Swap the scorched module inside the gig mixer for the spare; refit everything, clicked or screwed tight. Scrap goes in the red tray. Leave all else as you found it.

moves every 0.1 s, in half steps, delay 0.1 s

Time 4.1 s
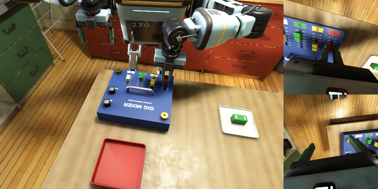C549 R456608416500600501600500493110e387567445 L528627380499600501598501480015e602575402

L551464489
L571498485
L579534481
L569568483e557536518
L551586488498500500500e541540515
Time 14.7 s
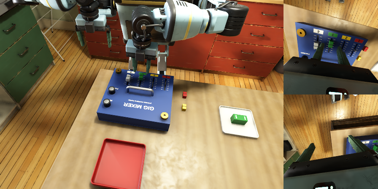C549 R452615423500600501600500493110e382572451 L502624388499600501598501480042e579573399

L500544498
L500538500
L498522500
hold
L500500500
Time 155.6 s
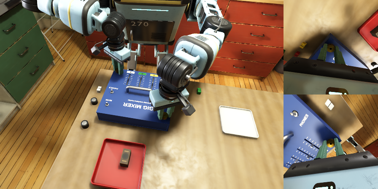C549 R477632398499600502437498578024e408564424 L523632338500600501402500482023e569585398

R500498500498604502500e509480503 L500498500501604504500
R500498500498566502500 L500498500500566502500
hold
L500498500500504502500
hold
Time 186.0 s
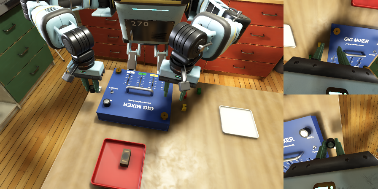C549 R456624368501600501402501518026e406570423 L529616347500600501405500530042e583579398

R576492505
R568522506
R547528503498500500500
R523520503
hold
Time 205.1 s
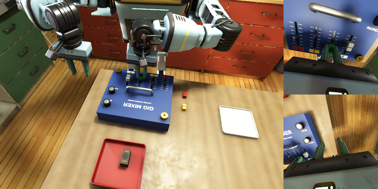C549 R445615375500600500402500519042e396569432 L503633388499600499402500520015e579587398

hold
L502524500
L502512500
L502504500
L502498500
L502496500
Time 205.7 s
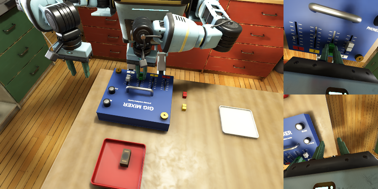C549 R445615374500600500402500519042e396569432 L503633388500600500402500520015e579587398

L502494500
hold
hold
L500500500500500500500
hold
hold
hold
L500500500500500500527
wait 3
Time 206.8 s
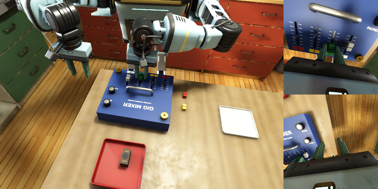C549 R445615374500600500402500519042e396569432 L503633388499600500402499520039e579587398

hold
hold
L500490500
L502468500498500498500
L506442497
L515420492500500500500e505446503
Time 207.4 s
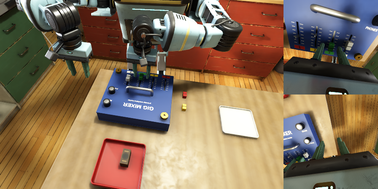C549 R445615374500600500402500519042e396569432 L503628388500600499402500520042e579584398

L528412482e521430507
L544414469e534436511
L559430461e543440514
L574452451502500500500e553458514
L581474444e556482512
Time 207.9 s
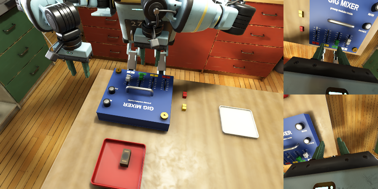C549 R445615374500600500402500519042e396569432 L512609382500600499402500520042e586570400

L583508443e558512508
L581532445e555524506
L572556451e549532505
L562570456500500500500
L553584464
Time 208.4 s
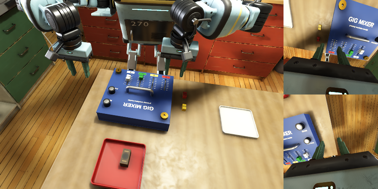C549 R445615374500600500402500519042e396569432 L535614366500600500402500520042e603574403

L546592469
L537592474500500502500
L529586479e521538505
L522568485500498500500
L513544490
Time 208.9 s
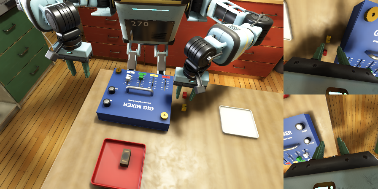C549 R445615374500600500402500519042e396569432 L546637359499600501402499520042e609586404

L503520495500500500500
hold
L500498500
hold
hold
hold
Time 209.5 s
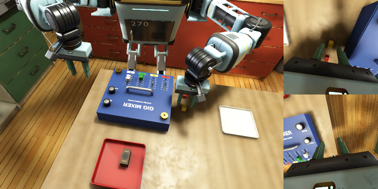C549 R445615374500600500402500519042e396569432 L547641358499600501402499520042e609587404

L500514502
L500528502500502500500
L500534502
L498528500
L498516500
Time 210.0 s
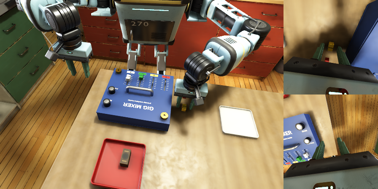C549 R445615374500600500402500519042e396569432 L547647358499600501402499521042e609590404

L500504500
hold
hold
L500500500500500500460
L500500500500500500460
L500500500500500500465
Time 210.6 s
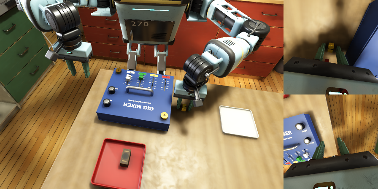C549 R445615374500600500402500519042e396569432 L547648358499600501402499521028e609591404

hold
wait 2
L500488500
L500464500
L494436503
L485412508e496454501
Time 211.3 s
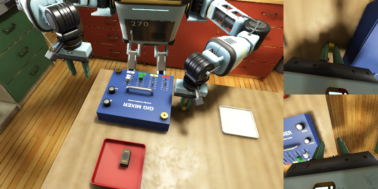C549 R445615374500600500402500519042e396569432 L547645358499600501402499521015e610589404

L470404519498500500500e485450496
L454412531e471452492
L436436544500500498500
L421462550
L413494555
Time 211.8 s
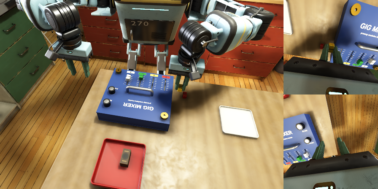C549 R445615374500600500402500519042e396569432 L535621366500600499402500521015e601577402

L411510554e443494486
L423520550498500500500e448500490
L443520537e458506492
L467514521
L487508508
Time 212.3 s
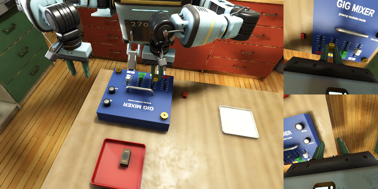C549 R445615374500600500402500519042e396569432 L515624379500600499402500521015e589577399

hold
L500500500
hold
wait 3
L502518500
L504534501500500498500
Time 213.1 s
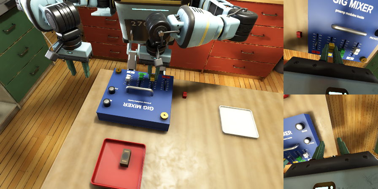C549 R445615374500600500402500519042e396569432 L514625379499600499402500521015e589578399

L504542501
L500538500
L500536500
L500534500
L502536500
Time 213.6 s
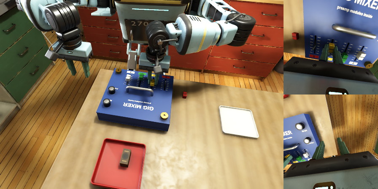C549 R445615374500600500402500519042e396569432 L514633379500600498402500520015e589582399

hold
hold
hold
L502524500
L502512500
L502504500
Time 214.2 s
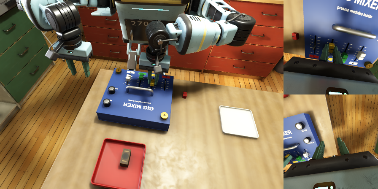C549 R445615375500600500402500519042e396569432 L514633379500600498402500520015e589582399

L502498500
L502496500
L502494500
Le498490500
hold
hold
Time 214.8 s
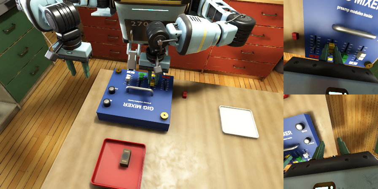C549 R445615374500600500402500519042e396569432 L514633379500600499402500521015e590582399

hold
L500500500500500500500
hold
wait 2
L500500500500500500527
hold
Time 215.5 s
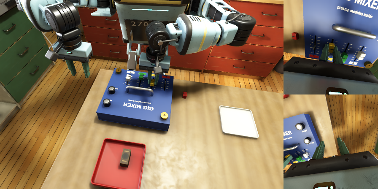C549 R445615374500600500402500519042e396569432 L514633379500600499402500521023e590582399

hold
hold
L500490500
L502464500500500498500
L506436499
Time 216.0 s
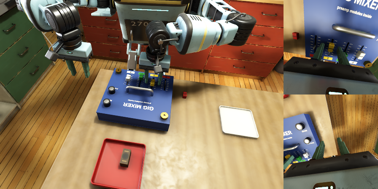C549 R445615374500600500402500519042e396569432 L515631379500600499402500520042e590581399

L518414497
L538410494e528454512
L564424493502498502500e551462517
L583456490e567484518
L593504488e576508519
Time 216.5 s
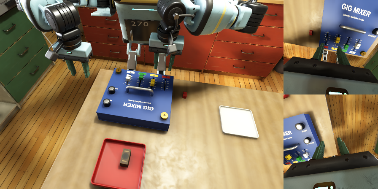C549 R445615374500600500402500519042e396569432 L525610378500600500402500520042e595571401

L587544489
L573576491
L560592493
L548600495502498500500
L536594497e532544513
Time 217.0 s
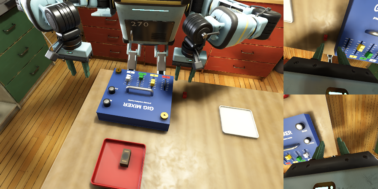C549 R445615374500600500402500519042e396569432 L545627375500600500402500520042e614580406

L524576498e520530509
L514550498
L506522499
hold
hold
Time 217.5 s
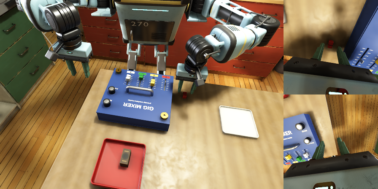C549 R445615374500600500402500519042e396569432 L550641375500600501402500519042e620588409

hold
hold
L500514500500502502500
L502528500500504502500
L502534500
L500530500
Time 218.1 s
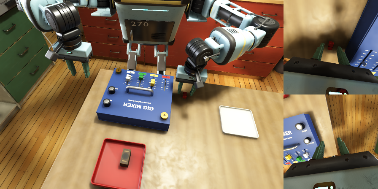C549 R445615374500600500402500519042e396569432 L550646375499600501402499520042e620590409

L500518500
hold
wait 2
L500500500500500500460
L500500500500500500460
L500500500500500500460
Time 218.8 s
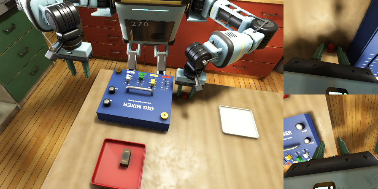C549 R445615374500600500402500519042e396569432 L550648375499600501402499521035e620591409

L500500500500500500472
hold
hold
L500488500
L500468500
